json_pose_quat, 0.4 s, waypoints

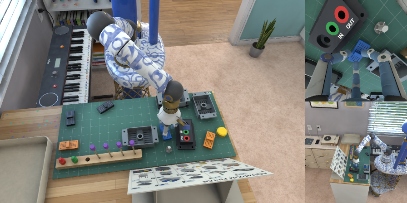R 512 142 54, 1 0 -100, 11 -99 0, 29, tips 0 -23 147, 20 11 146, -20 11 146. Base. Camera 959 6 873, -59 9 -81, 12 99 2
{"arm": {"position": [0.512, 0.142, 0.054], "rotation": [0.001, 0.998, 0.056, 0.003], "gripper": 0.029, "thumb": [0.000, -0.023, 0.147], "index": [0.020, 0.011, 0.146], "middle": [-0.020, 0.011, 0.146]}, "base": [0.000, 0.000, 0.000]}

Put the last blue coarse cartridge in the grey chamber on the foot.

{"arm": {"position": [0.512, 0.141, 0.039], "rotation": [0.000, 0.998, 0.056, 0.004], "gripper": 0.030, "thumb": [0.000, -0.024, 0.147], "index": [0.020, 0.012, 0.146]}}
